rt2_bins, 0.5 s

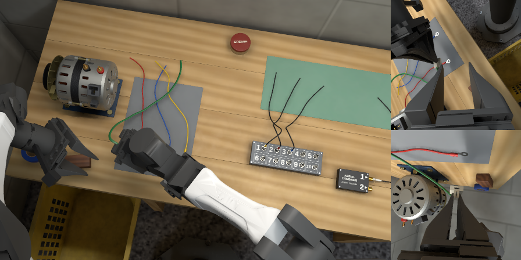R 422 175 78, 42 71 -56, -88 47 -7, 7. L 372 252 146, -10 -58 -81, -74 59 -34, 40. Camera 197 23 1033, 28 -1 -96, -1 -100 1

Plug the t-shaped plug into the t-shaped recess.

0 112 124 140 134 83 190 255 137 112 117 92 167 185 119
